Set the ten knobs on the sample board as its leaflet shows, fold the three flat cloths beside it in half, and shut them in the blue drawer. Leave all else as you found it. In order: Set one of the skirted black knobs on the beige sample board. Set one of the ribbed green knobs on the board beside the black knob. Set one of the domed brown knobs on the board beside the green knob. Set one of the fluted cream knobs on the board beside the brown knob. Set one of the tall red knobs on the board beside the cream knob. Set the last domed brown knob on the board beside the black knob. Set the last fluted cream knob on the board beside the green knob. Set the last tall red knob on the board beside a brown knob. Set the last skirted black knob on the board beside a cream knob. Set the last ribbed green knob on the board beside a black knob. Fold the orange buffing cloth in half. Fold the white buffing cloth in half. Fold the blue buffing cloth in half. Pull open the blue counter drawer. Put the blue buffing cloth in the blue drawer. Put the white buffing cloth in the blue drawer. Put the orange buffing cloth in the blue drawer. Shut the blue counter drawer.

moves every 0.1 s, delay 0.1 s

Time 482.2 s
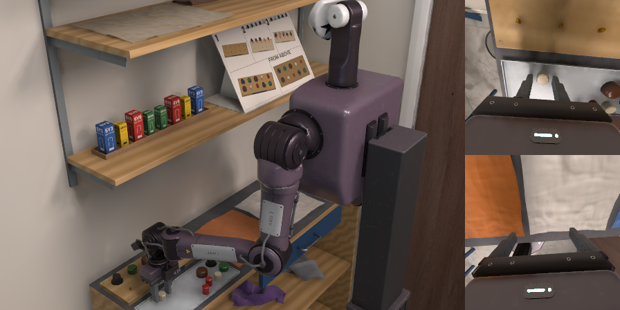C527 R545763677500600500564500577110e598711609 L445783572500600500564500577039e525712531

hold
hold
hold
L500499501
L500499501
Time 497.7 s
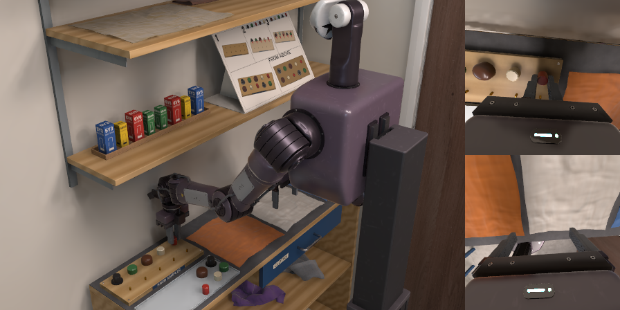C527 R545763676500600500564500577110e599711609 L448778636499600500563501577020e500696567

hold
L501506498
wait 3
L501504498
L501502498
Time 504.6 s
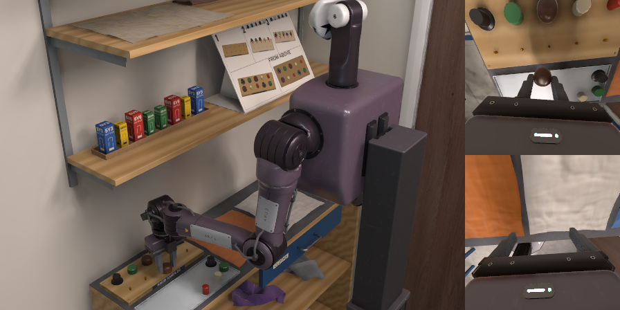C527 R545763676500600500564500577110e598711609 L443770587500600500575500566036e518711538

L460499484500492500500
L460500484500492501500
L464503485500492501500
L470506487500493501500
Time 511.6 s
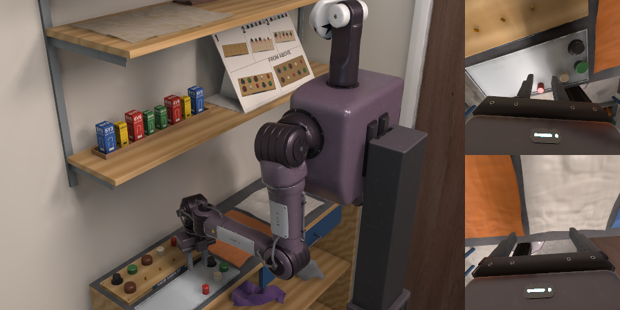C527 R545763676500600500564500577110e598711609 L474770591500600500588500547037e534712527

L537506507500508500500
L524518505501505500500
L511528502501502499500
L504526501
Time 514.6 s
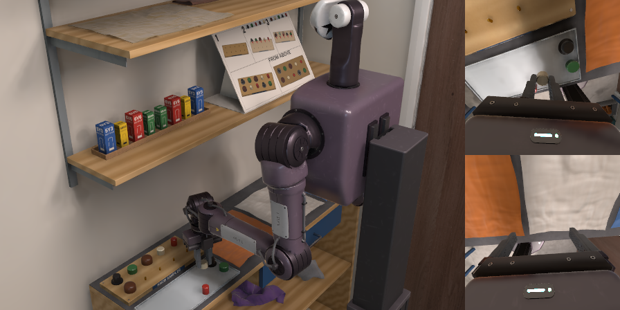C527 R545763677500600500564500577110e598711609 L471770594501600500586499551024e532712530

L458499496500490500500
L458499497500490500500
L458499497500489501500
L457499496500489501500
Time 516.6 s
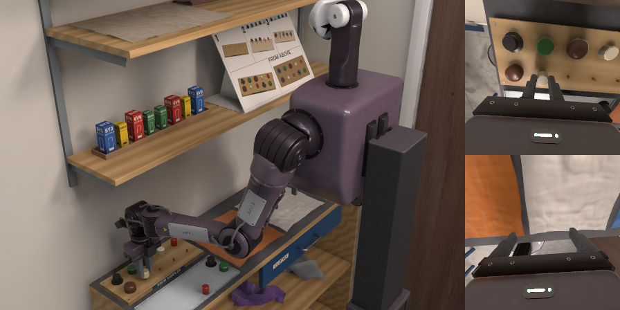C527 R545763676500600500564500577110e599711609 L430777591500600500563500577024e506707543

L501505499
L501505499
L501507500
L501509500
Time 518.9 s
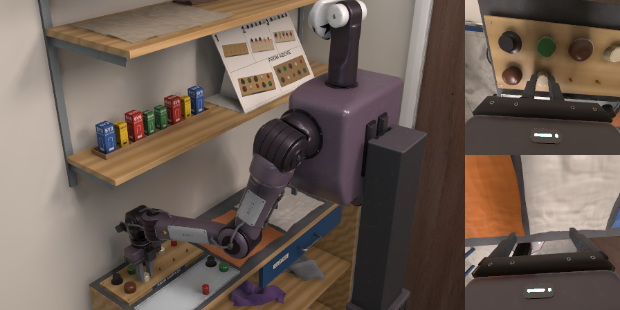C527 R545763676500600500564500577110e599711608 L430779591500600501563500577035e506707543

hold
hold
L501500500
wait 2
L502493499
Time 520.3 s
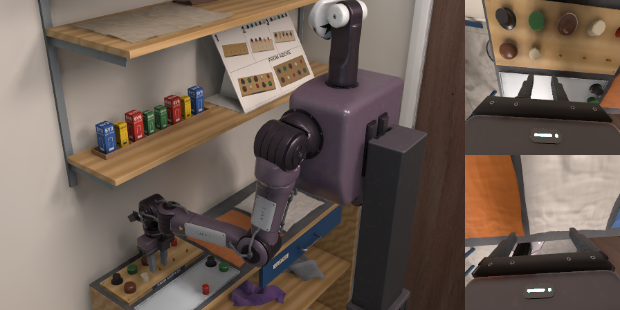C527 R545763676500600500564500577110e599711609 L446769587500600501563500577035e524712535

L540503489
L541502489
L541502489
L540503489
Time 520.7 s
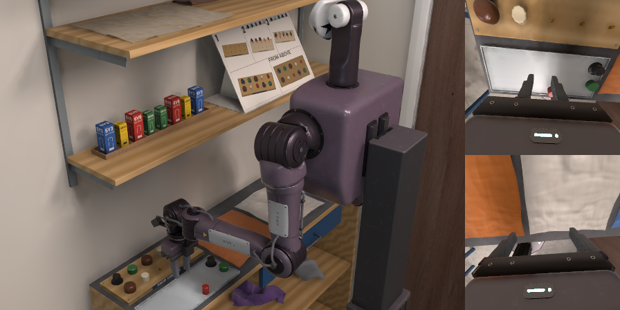C527 R545763676500600500564500577110e598711609 L464770582500600501563500577035e538711525

L537507489
L525518492
L513527496
L505524499
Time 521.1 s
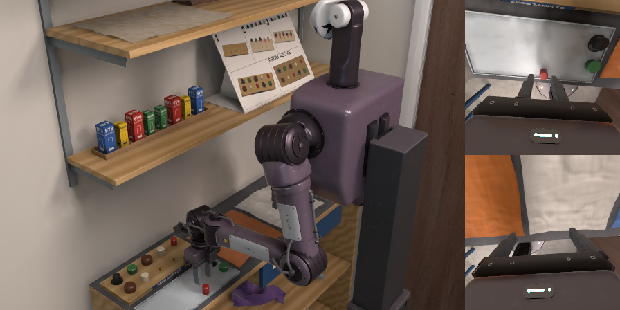C527 R545763676500600500564500577110e598711609 L478776579500600500563500577035e543709517

L501516499
L501508499
hold
L501499499
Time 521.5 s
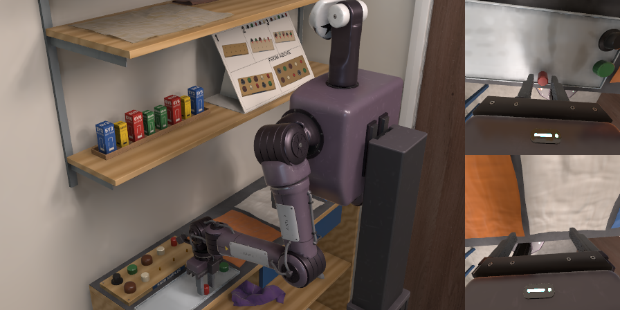C527 R545763677500600500564500577110e598711609 L478782578500600500563500577035e543709517

hold
L500499500500500500465
hold
hold
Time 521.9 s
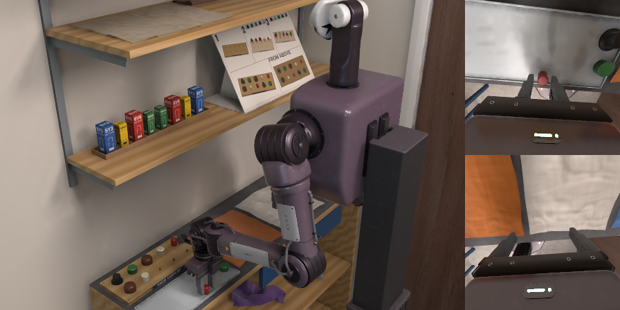C527 R545763676500600500564500577110e598711609 L478782578500600500563500577035e543709517

hold
hold
hold
hold
hold
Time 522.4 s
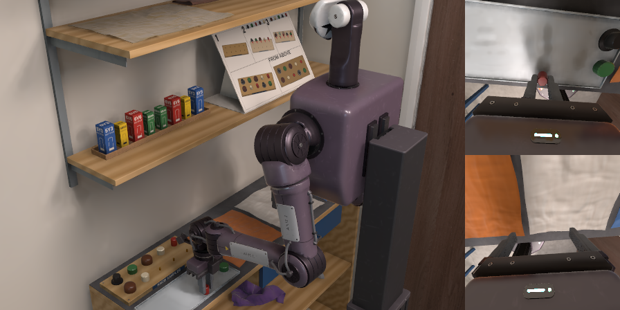C527 R545763676500600500564500577110e598711609 L478782578500600500563500577020e543709517

L501494500
L501486500
L499475500
L496468502
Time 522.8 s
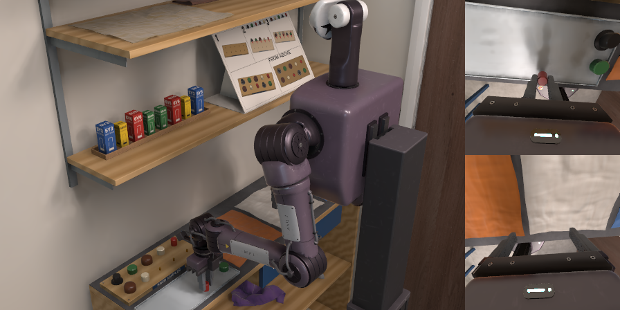C527 R545763676500600500564500577110e598711609 L478778579500600500563500577020e543709517

L485476509
L474489517
L467497522
L465500522
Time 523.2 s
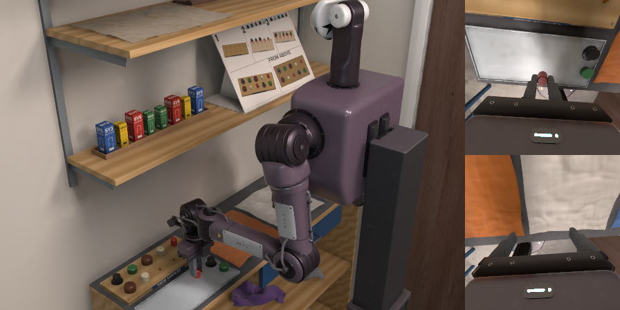C527 R545763676500600500564500577110e598711609 L470769584500600500563500577020e540711523

L465500521
L466499521
L466498522
L466499522
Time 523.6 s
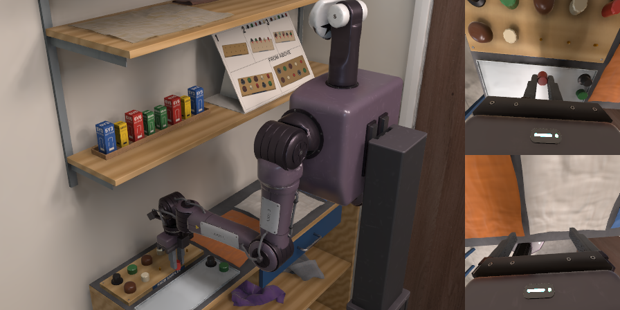C527 R545763676500600500564500577110e598711609 L454769594500600500563500577020e525712535

L469503520
L474507516
L485509509
L496510502
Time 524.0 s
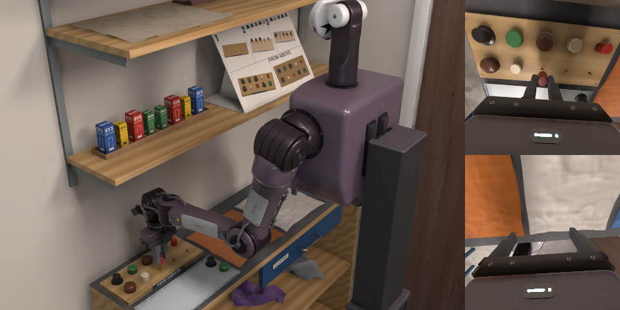C527 R545763677500600500564500577110e599711609 L440772602500600500563500577020e511708544

L501506499
hold
hold
hold
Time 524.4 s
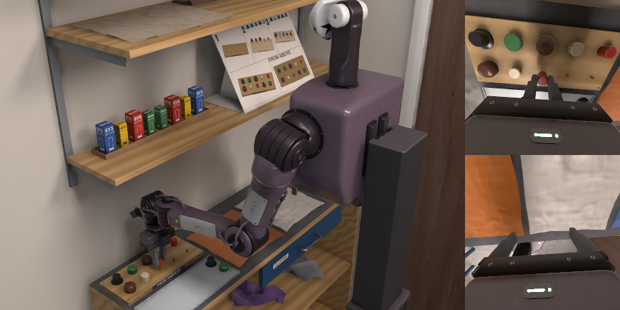C527 R545763676500600500564500577110e599711608 L440774602500600500563500577020e510708545

L501501500
L501502499
L501503499
L502504498
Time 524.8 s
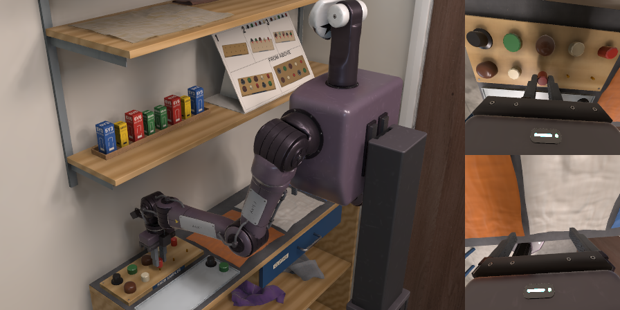C527 R545763676500600500564500577110e599711609 L440775602500600500563500577020e510708545

L501505499
L501506499
L501505500
L501506499
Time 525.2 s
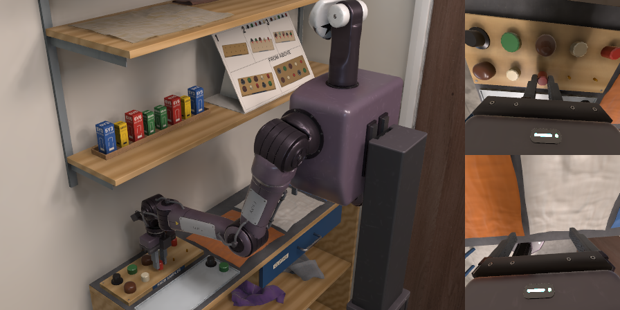C527 R545763676500600500564500577110e599711609 L440777602500600500563500577020e509708545

L501508499
L501509499
L501509499
L501508499
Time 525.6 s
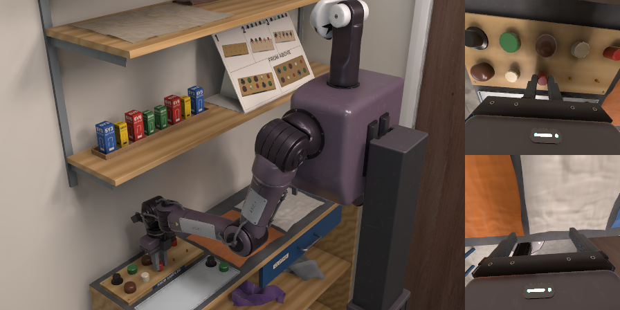C527 R545763676500600500564500577110e599711609 L440779602500600500563500577020e509708545

hold
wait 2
L501506499
L501505499
L502502499
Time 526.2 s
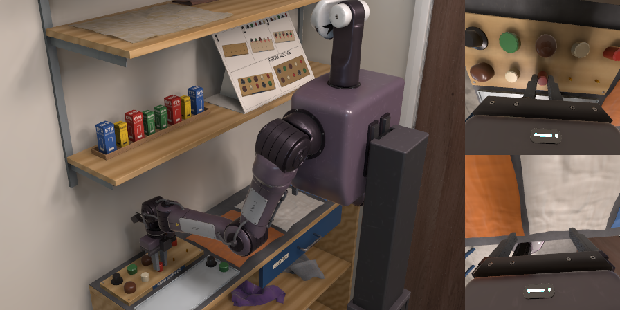C527 R545763676500600500564500577110e598711609 L440779602500600500563500577020e509708545

L502500499
L502498499
hold
L501497500
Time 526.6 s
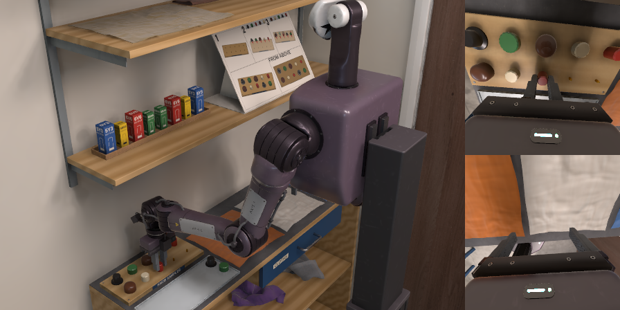C527 R545763677500600500564500577110e598711609 L440779602500600500563500577020e509708545

hold
hold
hold
L501497500500500500515
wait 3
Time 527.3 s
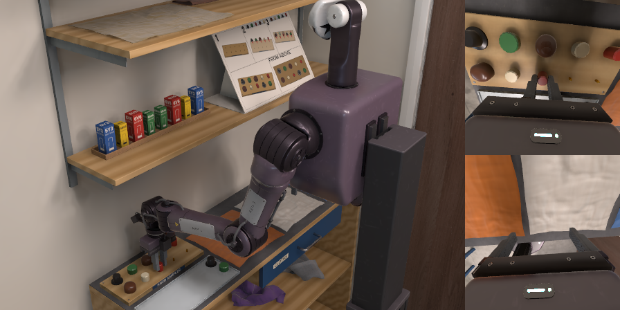C527 R545763676500600500564500577110e599711608 L440779602500600500563500577020e509708545

hold
L502499499
hold
hold
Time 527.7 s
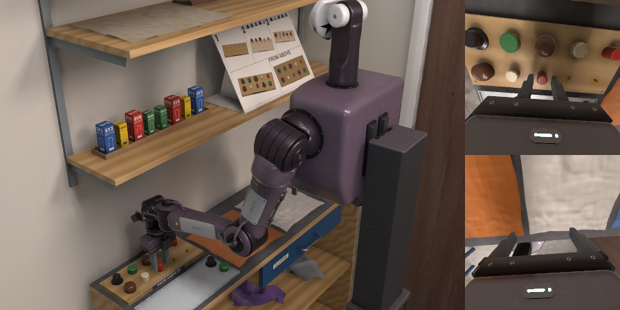C527 R545763676500600500564500577110e599711608 L440778602500600500563500577035e509708545

hold
hold
L501493499
L502486499
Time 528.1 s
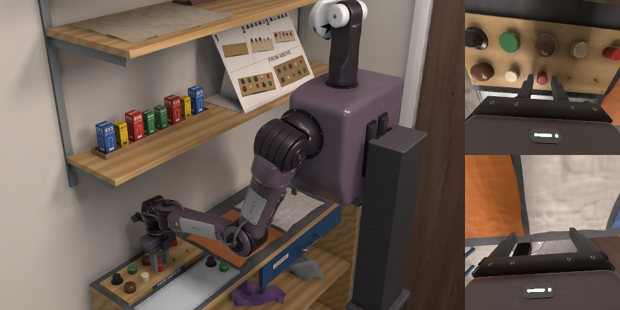C527 R545763676500600500564500577110e599711609 L440777602500600500563500577035e509708545

L505478500
L511474502
L524482505
L536495508
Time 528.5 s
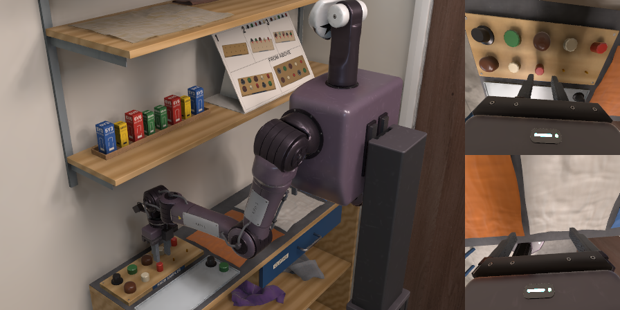C527 R545763676500600500564500577110e599711609 L444769603500600500563500577035e512709544

L541501510
L541502510
L541503509
L541503509
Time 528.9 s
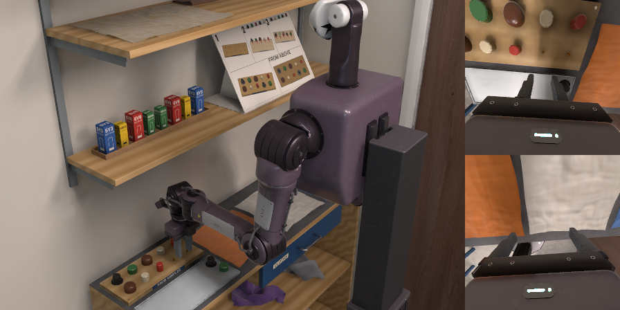C527 R545763676500600500564500577110e599711609 L464769609500600500563500577035e522711539

L540503509
L538506509
L527517506
L515526503
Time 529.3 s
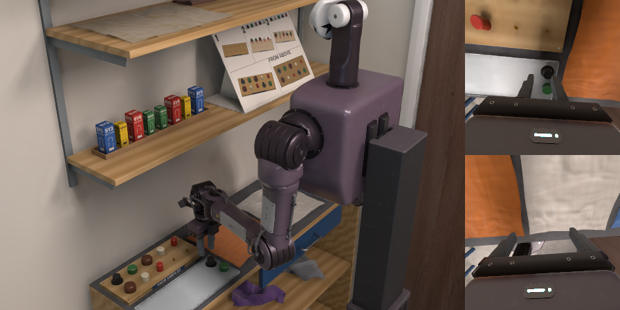C527 R545763676500600500564500577110e598711609 L479774613500600500563500577035e526712535

L506524501
L501515500
L501507499
L501502499
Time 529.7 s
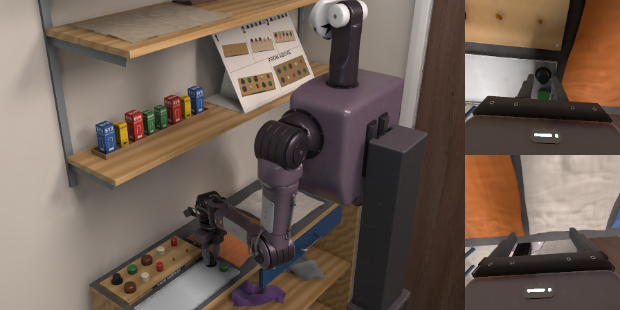C527 R545763677500600500564500577110e598711609 L481781613500600500563500577035e526712536

hold
hold
L500499499500500500464
hold
hold
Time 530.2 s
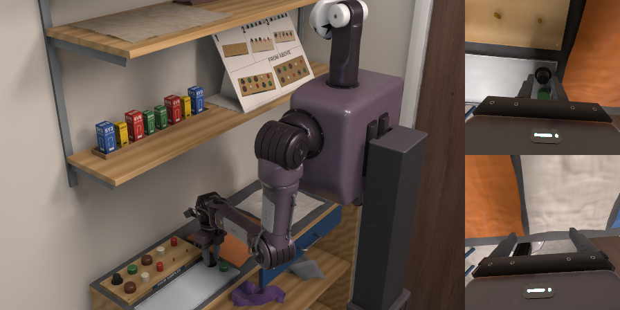C527 R545763676500600500564500577110e598711609 L481781613500600500563500577035e526712536

hold
hold
hold
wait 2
L501494499
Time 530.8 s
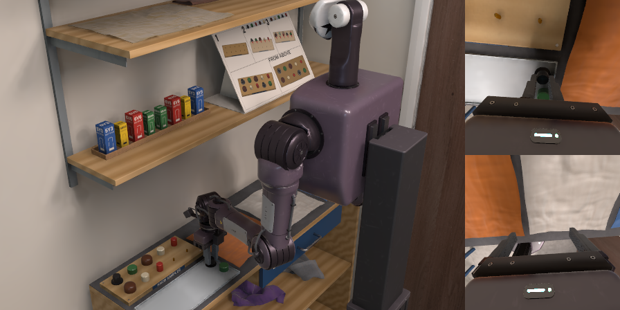C527 R545763677500600500564500577110e598711609 L481781613500600500563500577023e526712536

L500486499
L499476499
L497470499
L486477500
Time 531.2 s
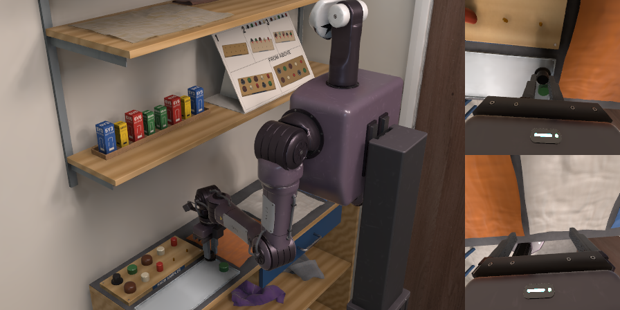C527 R545763677500600500564500577110e598711609 L480774613500600500563500577023e527712535

L474488501
L467495501
L463498501
L462499501
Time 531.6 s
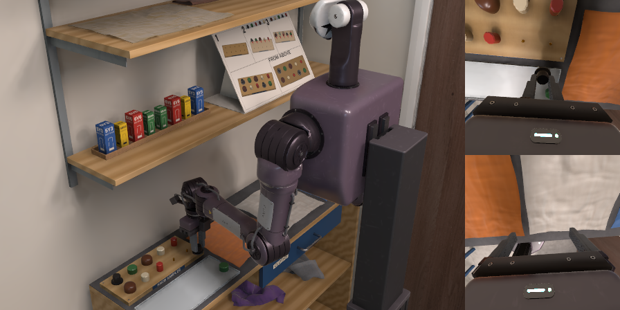C527 R545763677500600500564500577110e598711609 L468769614500600500563500577023e523711540

L464500501
L468504501
L473507500
L484509500
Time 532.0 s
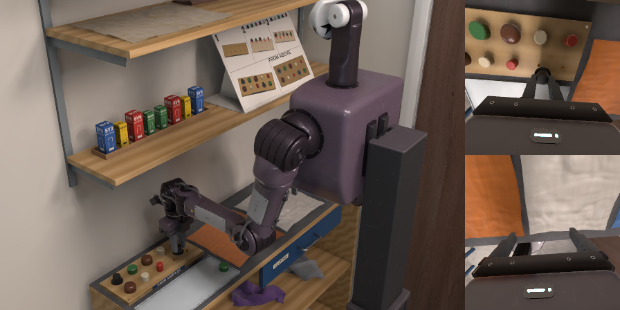C527 R545763677500600500564500577110e599711609 L451771614501600500563500577023e513708548

L495510499
L501506499
hold
L501499499
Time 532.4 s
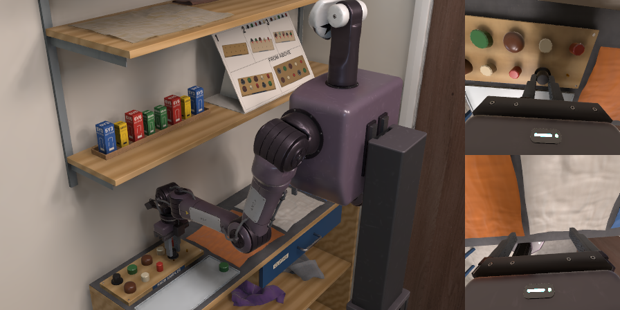C527 R545763676500600500564500577110e599711609 L450774614500600500563500577023e512708548

hold
hold
L501500499
L501501499
L502503499
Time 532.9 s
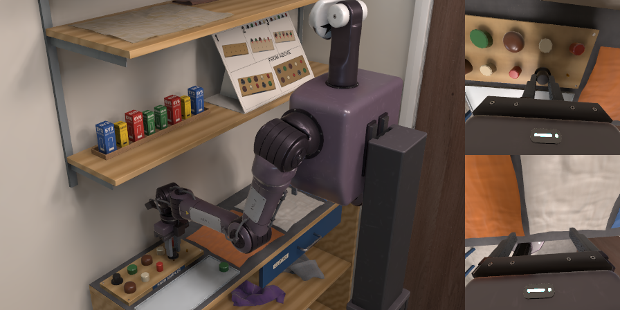C527 R545763676500600500564500577110e599711609 L450774614500600500563500577023e512708548

L502505499
L501506499
L500505499
L500505499
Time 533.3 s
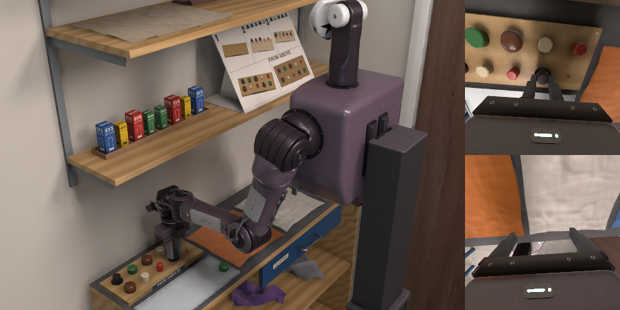C527 R545763676500600500564500577110e599711609 L450777614500600500563500577023e512708548

L501506499
L501509499
L501510499
L501509499
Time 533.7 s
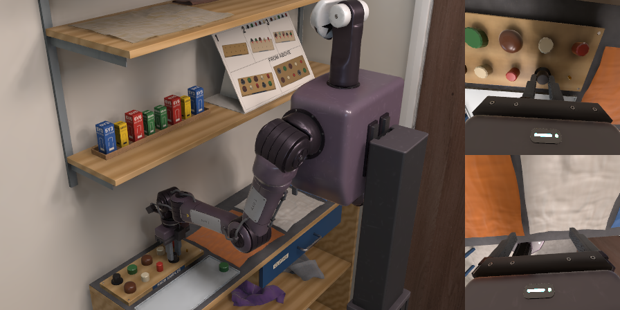C527 R545763676500600500564500577110e599711609 L450778614500600500563500577023e511707549

L501507499e495499500
hold
hold
hold
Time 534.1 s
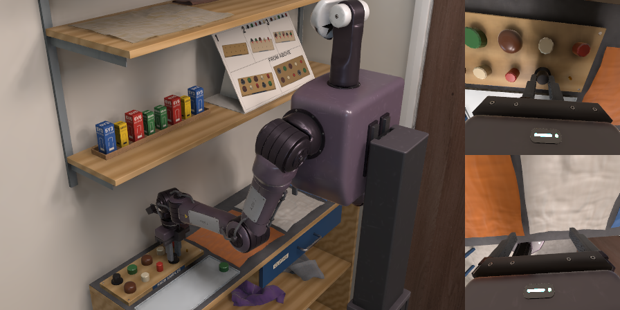C527 R545763676500600500564500577110e599711609 L450778614500600500563500577023e510707548

L501506499
L501505499
L501502499
L501500499
L501498499
L501497500
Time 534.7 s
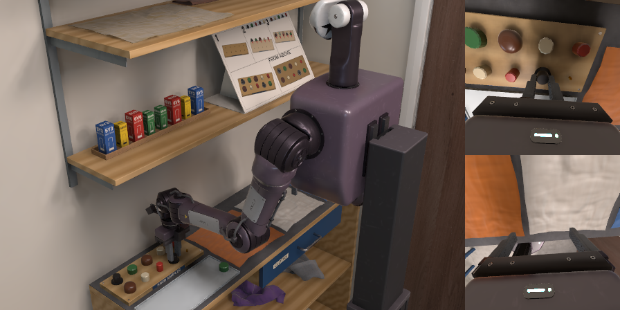C527 R545763677500600500564500577110e598711609 L450778614500600500563500577023e511708548

hold
hold
L501497500500501500516
hold
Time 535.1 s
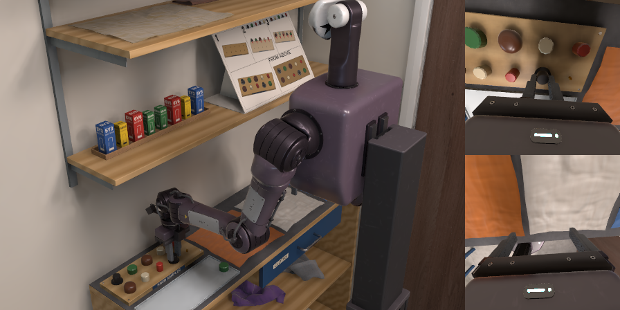C527 R545763676500600500564500577110e598711609 L450778614500600500563500577023e511708548

hold
hold
hold
hold
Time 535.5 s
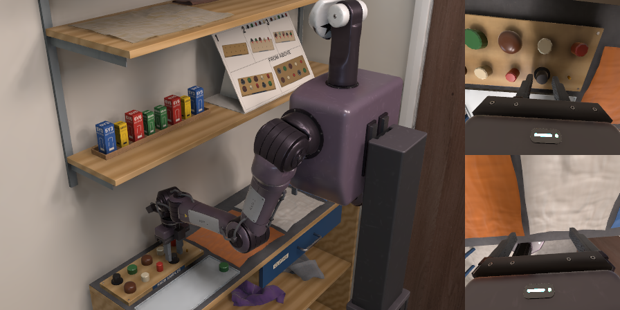C527 R545763676500600500564500577110e599711608 L450778614500600500564500577039e511707548

hold
hold
hold
L501493499
L501486498
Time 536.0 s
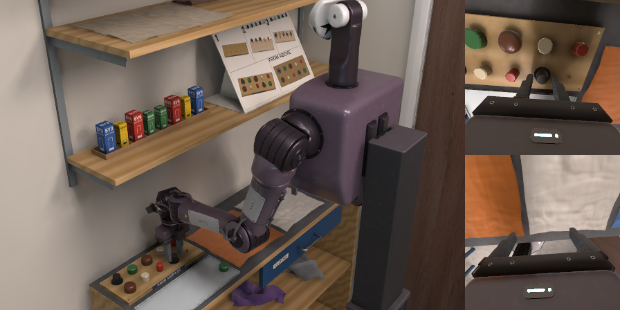C527 R545763676500600500564500577110e599711609 L450777614500600500564500577039e511707548

L506479498
L513476497
L525484494
L536495492
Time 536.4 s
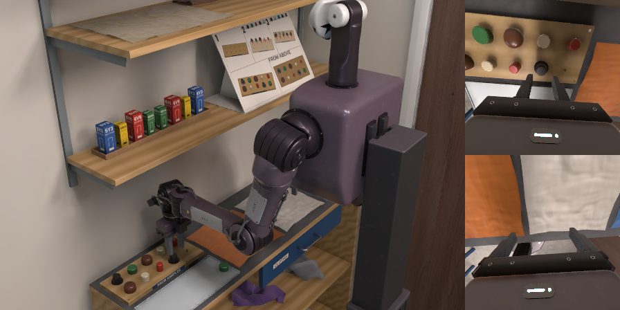C527 R545763677500600500564500577110e599711609 L454769613500600500564500577039e516709545

L541502491
L542503491
L542503491
L541503491
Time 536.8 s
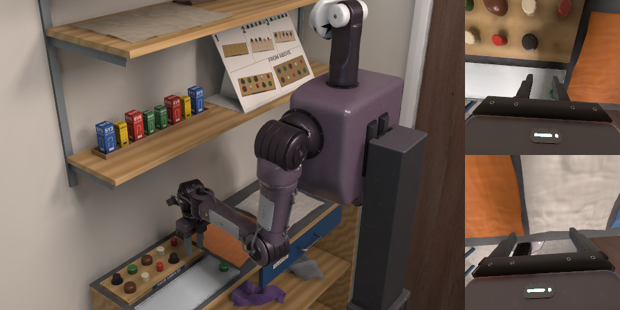C527 R545763676500600500564500577110e599711609 L470769610500600500564500577039e524711538

L540504491
L538507491
L526518493
L514527497
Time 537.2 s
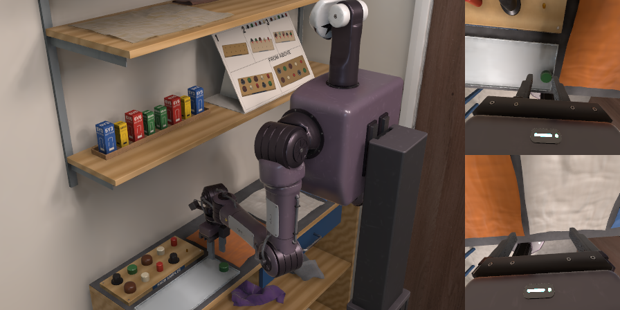C527 R545763676500600500564500577110e598711609 L489772607500600500564500577039e531712526

L506525498
L501516499
L500507500
hold
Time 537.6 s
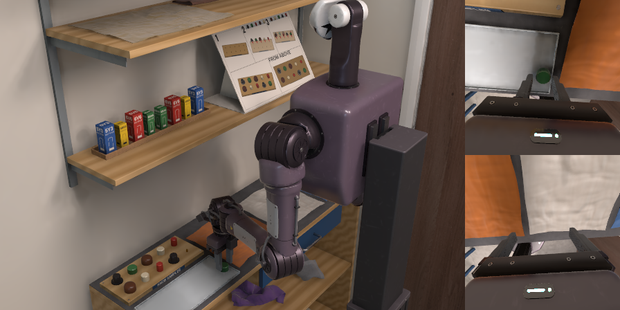C527 R545763677500600500564500577110e598711609 L491782606500600500564500577039e531712526

hold
hold
L500500499500500500460
L500500499
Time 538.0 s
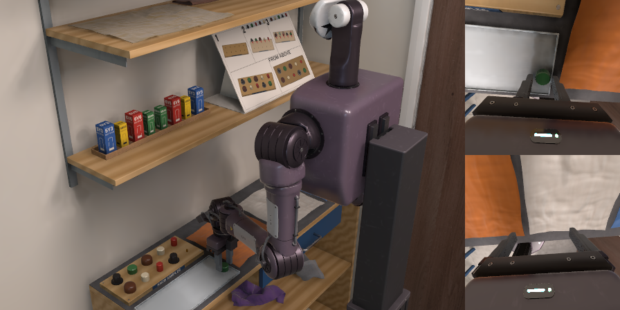C527 R545763676500600500564500577110e599711609 L491782606500600500564500577039e531712526

hold
hold
hold
hold
hold
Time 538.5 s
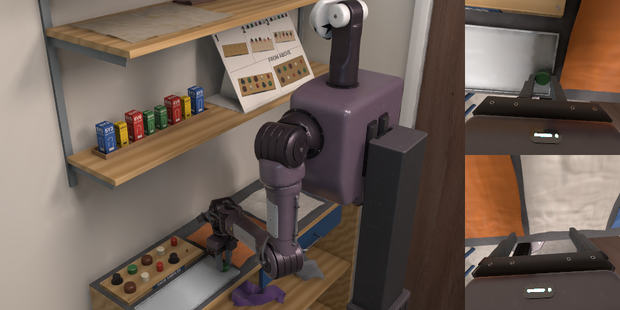C527 R545763677500600500564500577110e598711609 L491782606500600500564500577030e531712526

hold
L501494499
L501487499
L500477499
L497470501
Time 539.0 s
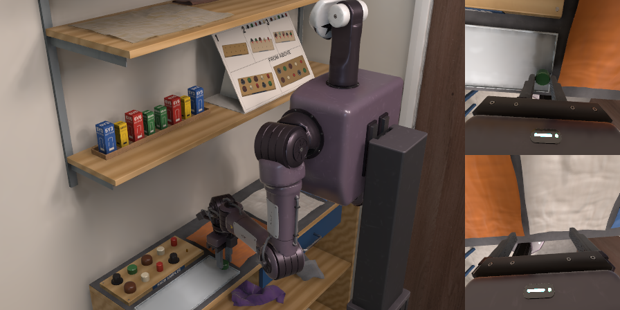C527 R545763677500600500564500577110e598711609 L491776606500600500564500577030e531712526

L489476507
L480487513
L474494517
L470498519
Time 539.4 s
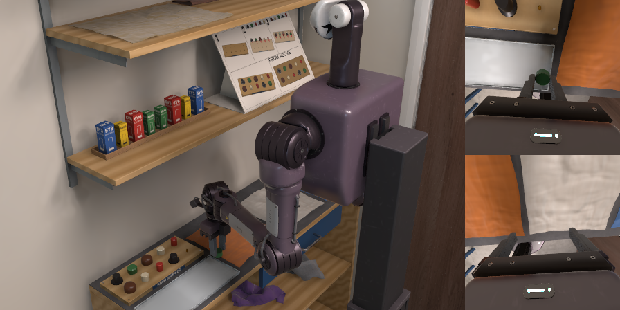C527 R545763676500600500564500577110e598711609 L483769611500600499564500577030e528712533

L469499519
L470499519
L470499518
L471500518
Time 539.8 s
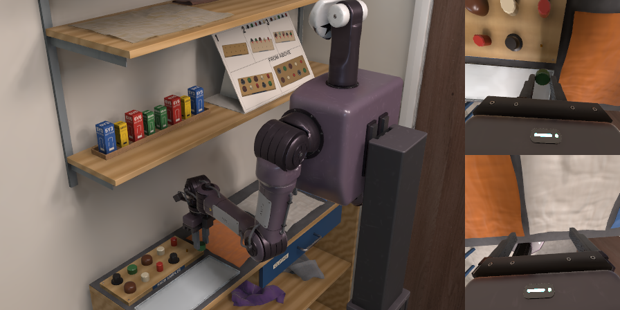C527 R545763677500600500564500577110e599711609 L471769619500600499564500577030e522711542

L474504516
L479508514
L488509507
L496509501
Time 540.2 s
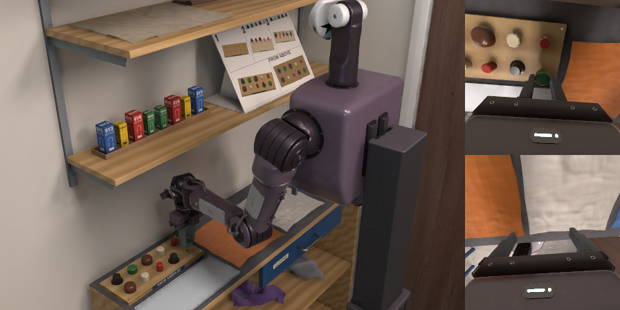C527 R545763677500600500564500577110e599711609 L460772626500600499564500577030e513707552

L500505499
hold
hold
hold
